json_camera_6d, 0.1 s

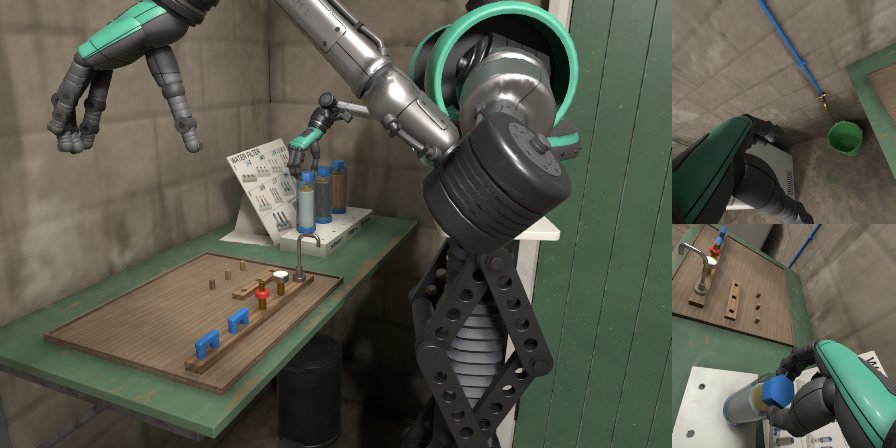R -90 -147 1538, -1 96 30, -76 19 -63, 35, tips 15 22 125, 23 73 126, 7 71 126, -10 40 66, -22 39 59. L -205 -86 534, -1 95 30, 100 3 -7, 96, tips 15 12 123, 21 -106 124, 4 -106 125, -13 -107 122, -28 -104 102. Base. Camera 542, 1 -95 -30
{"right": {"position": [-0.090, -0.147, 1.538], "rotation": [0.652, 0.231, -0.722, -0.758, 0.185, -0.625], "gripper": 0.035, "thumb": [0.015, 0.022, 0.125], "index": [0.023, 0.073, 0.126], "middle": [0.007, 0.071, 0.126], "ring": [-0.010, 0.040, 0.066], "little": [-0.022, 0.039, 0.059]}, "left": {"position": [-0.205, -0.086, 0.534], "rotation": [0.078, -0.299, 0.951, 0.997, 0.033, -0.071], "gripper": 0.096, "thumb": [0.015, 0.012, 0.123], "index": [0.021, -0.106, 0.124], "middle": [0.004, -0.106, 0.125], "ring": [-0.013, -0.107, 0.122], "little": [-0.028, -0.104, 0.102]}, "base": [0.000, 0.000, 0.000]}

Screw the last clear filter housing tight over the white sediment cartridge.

{"right": {"position": [-0.089, -0.146, 1.539], "rotation": [0.362, 0.280, -0.889, -0.932, 0.096, -0.349], "gripper": 0.018, "thumb": [0.017, 0.038, 0.121], "index": [0.022, 0.063, 0.124], "middle": [0.006, 0.064, 0.123], "ring": [-0.010, 0.040, 0.063], "little": [-0.021, 0.039, 0.056]}, "left": {"position": [-0.205, -0.087, 0.534], "rotation": [0.078, -0.299, 0.951, 0.997, 0.034, -0.071], "gripper": 0.096, "thumb": [0.015, 0.012, 0.123], "index": [0.021, -0.106, 0.124], "middle": [0.004, -0.106, 0.125], "ring": [-0.013, -0.107, 0.122], "little": [-0.028, -0.104, 0.102]}, "base": [0.000, 0.000, 0.000]}
